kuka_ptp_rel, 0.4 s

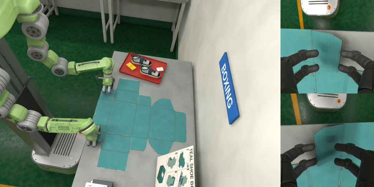R joints -4 -14 32 83 54 -123 -43, 430 -127 836, 0 20 -98, -3 98 20, 38, tips 18 -32 131, 18 23 128, -18 23 128, -18 -31 130. L joints 15 -14 32 82 57 -129 -55, 421 240 836, 0 -20 -98, -3 98 -20, 43, tips 18 34 131, 18 -25 130, -18 -26 129, -18 33 131. Torso joints 791. Base. Camera 710 -596 2014, -3 59 -80, 99 15 7

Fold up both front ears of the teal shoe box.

R: PTP_REL {A1 -4.66, A2 -1.59, A3 5.68, A4 0.62, A5 3.98, A6 -5.84, A7 9.42}
R: GRIP(40.7)
R: SET_thumb({thumb_x 0.0, thumb_y -3.3, thumb_z 1.0})
R: SET_index({index_x 0.0, index_y 4.9, index_z 1.0})
R: SET_middle({middle_x 0.0, middle_y 4.9, middle_z 1.0})
R: SET_ring({ring_x 0.0, ring_y -5.2, ring_z 1.9})
L: PTP_REL {A1 -4.98, A2 -3.73, A3 6.83, A4 1.62, A5 4.73, A6 -6.44, A7 10.27}
L: GRIP(37.3)
L: SET_index({index_x 0.0, index_y -1.4, index_z 1.2})
L: SET_middle({middle_x 0.0, middle_y -1.4, middle_z 1.2})
L: SET_ring({ring_x 0.0, ring_y 2.1, ring_z 0.9})
